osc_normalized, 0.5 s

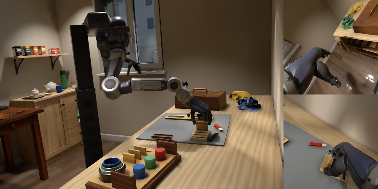R 382 -526 65, 13 15 -98, 74 -67 -1, 37, tips 15 11 125, 15 81 125, 6 44 74, -10 41 66, -21 39 59. L 306 334 264, 0 0 -100, -97 -25 0, 96, tips 15 12 123, 21 -106 124, 4 -106 125, -13 -107 122, -28 -104 102. Base. Camera -220 -1501 432, 29 94 -18, 95 -31 -9

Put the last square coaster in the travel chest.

[0.001, 0.006, -0.010, 0.001, 0.000, -0.013, 0.61, 0.005, 0.134, -0.018, 0.012, -0.125, -0.024, 0.000, 0.000, -0.019, 0.001, 0.004, -0.014, -0.005, -0.001, -0.014, 0.000, 0.000, 0.000, 0.000, 0.000, 0.000, -1.00, 0.000, 0.000, 0.000, 0.000, 0.000, 0.000, 0.000, 0.000, 0.000, 0.000, 0.000, 0.000, 0.000, 0.000, 0.000, 0.000, 0.000, 0.000]
